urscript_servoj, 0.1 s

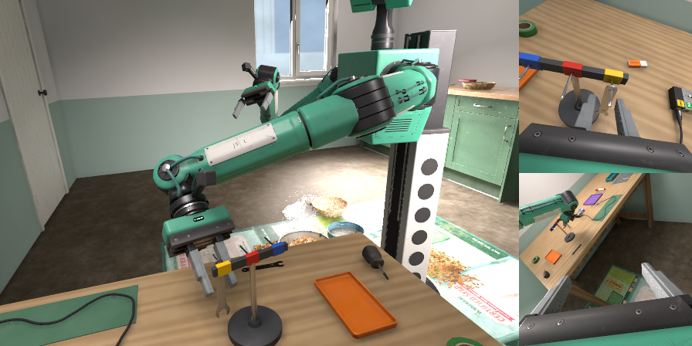R joints 48 23 -36 129 -124 80 31, 511 5 272, 42 75 -50, 75 -60 -27, 110. L joints 90 47 -113 53 59 -98 -59, 642 676 99, -31 72 -62, 92 39 0, 30. Torso joints 585. Camera 629 1113 430, -12 -94 -33, -99 14 -3
servoj([0.8352, 0.3941, -0.6334, 2.2448, -2.1635, 1.3898, 0.5368]) # right
rq_move(0) # right
servoj([1.5625, 0.8226, -1.9767, 0.9188, 1.0361, -1.7038, -1.0271]) # left
rq_move(186) # left
set_torso([0.585])

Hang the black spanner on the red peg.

servoj([0.8365, 0.3926, -0.6325, 2.2447, -2.1632, 1.3919, 0.5373]) # right
servoj([1.5911, 0.7954, -1.9980, 0.9440, 1.0722, -1.7323, -1.0316]) # left
